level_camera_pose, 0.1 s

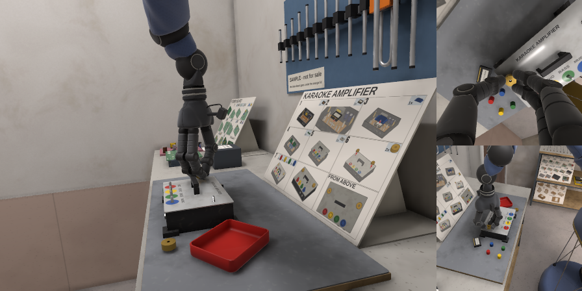R -57 167 676, 0 100 0, -53 0 -85, 12, tips 0 -18 176, 15 16 178, -15 16 177. Base. Camera 252, -1 16 99, 100 7 0
R486542419500600500447500415012t500500500i500500500m500500500 B500500500

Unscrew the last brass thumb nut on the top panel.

R486542419500600500487500401000t500507498i500494498m500495498
